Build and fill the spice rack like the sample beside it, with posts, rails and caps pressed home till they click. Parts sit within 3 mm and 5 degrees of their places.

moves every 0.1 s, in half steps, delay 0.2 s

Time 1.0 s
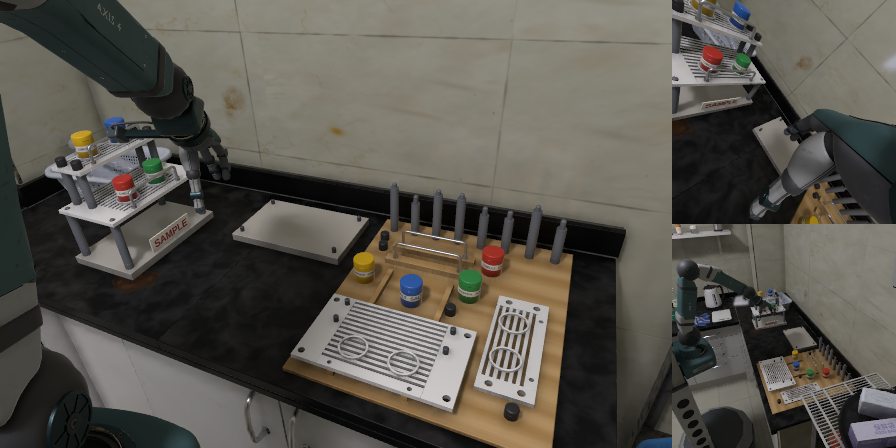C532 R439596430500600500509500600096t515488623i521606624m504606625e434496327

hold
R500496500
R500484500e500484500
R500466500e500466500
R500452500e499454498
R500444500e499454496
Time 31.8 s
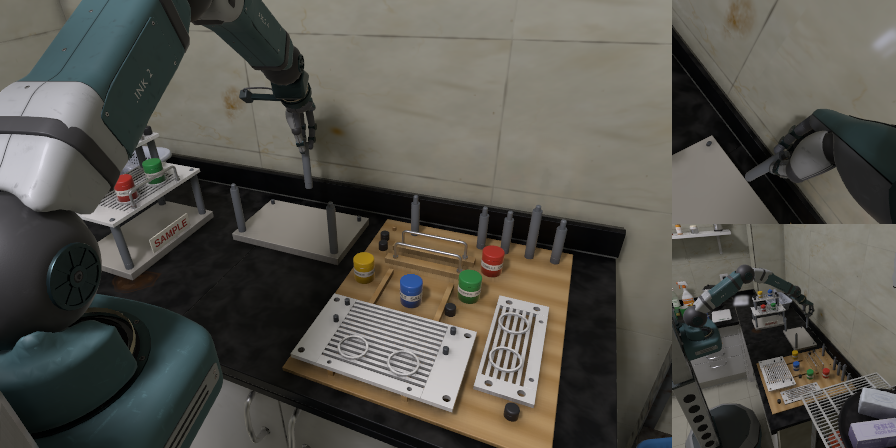C532 R473606497500600500521500598009t515536625i522562626m503559625e454512391

R422514535500488500500
R443510527502490499500
R460508517
R480502510501498502500
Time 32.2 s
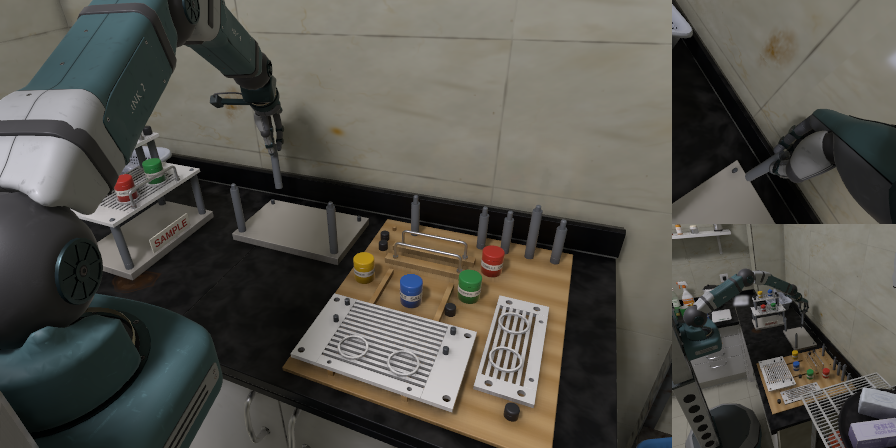C532 R455610505500600500512500599009t515536625i522562626m503559625e447519396

R492500503
hold
hold
hold
R499514496504500499500
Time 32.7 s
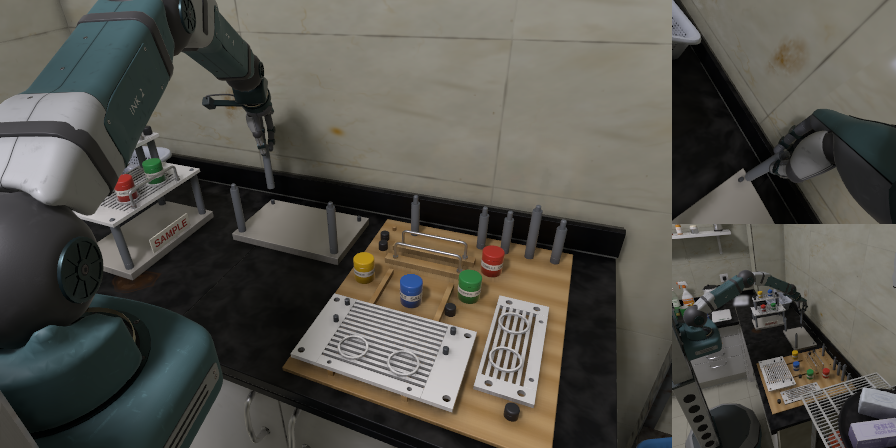C532 R452610507500600500510500599009t515536625i522562626m503559625e445522397

R499530491510500500500
R499534488510502500500
R500530493
R500524497503500500500
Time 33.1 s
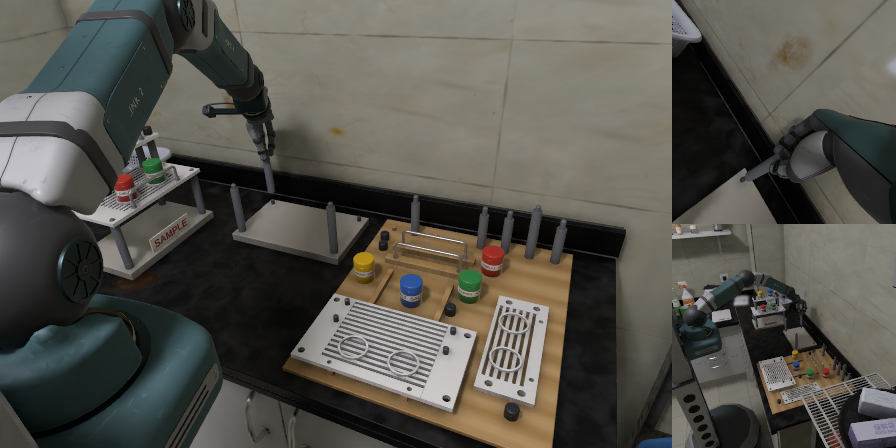C532 R451614506500600505510495599009t515536625i522562626m503559625e444521397

R500520500
R500514500
R500512500
hold
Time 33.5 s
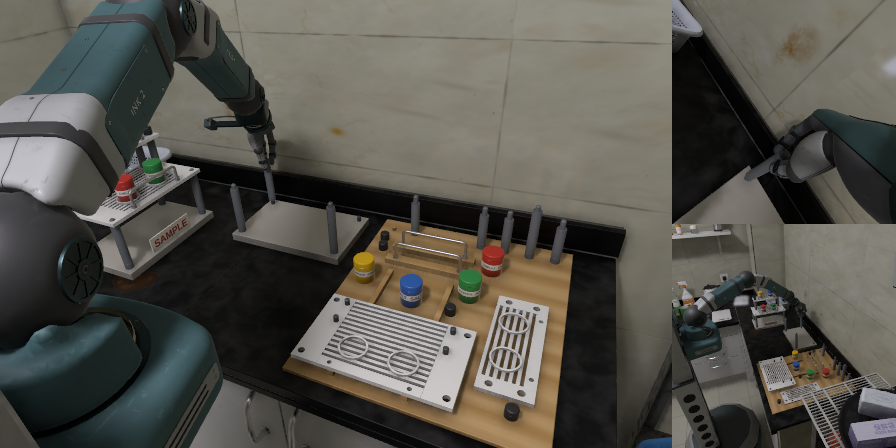C532 R451619505500600507511494599009t515536625i521562626m503559625e445523398

hold
R500500500
hold
Rt501506498i502495498m503499499
R501504502t502516495i501490497m503495498
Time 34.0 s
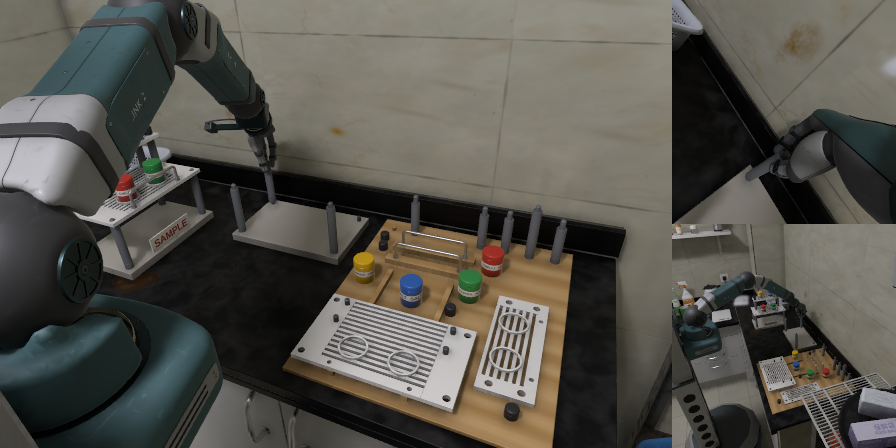C532 R451621505500600507511493599009t515536625i522562626m503559625e445524398

R504510502t503525490i499486495m502490495
R504516502t503529488i498486495m500487494
R502520499
R499526496
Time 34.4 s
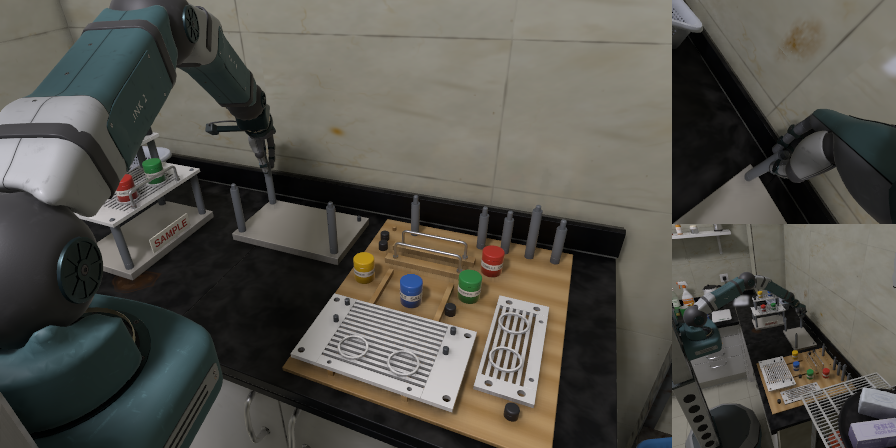C532 R452621506500600507511493599009t515536625i524560626m506560625e445525398

R499532496498500501500t504527488i497486495m499486493
R499532498t503527488m499487494
R499530498
hold
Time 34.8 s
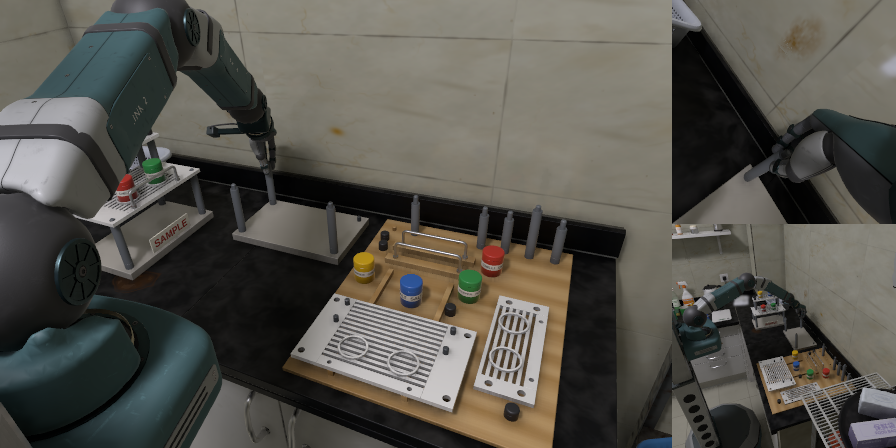C532 R452622506500600508511492599008t515537625i525560626m507560625e445526399

R499530498
R499528498t502521492i498490496m499491496
R497514500t501507498i499496499m500497499
R498500501t500499500i500501500m500501500
R500496503t500497500i500503500m500503500
R498490501t500496500i500505500m500505500
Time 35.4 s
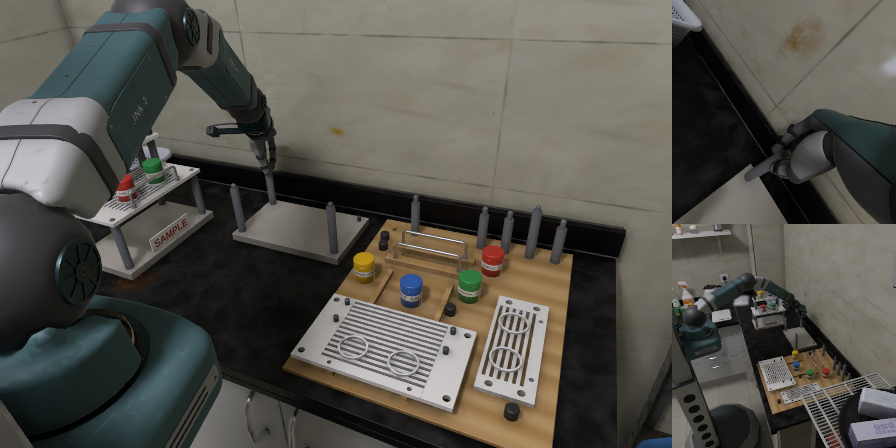C532 R452622506500600508511492599009t515536625i525560626m506560625e445526399

R500476500t501483499i499516499m500517500
R503460498500500500500t501483499i499513500m500514500
R515446487500502500500t500489500m500507500
R533438474500506500500t500497500
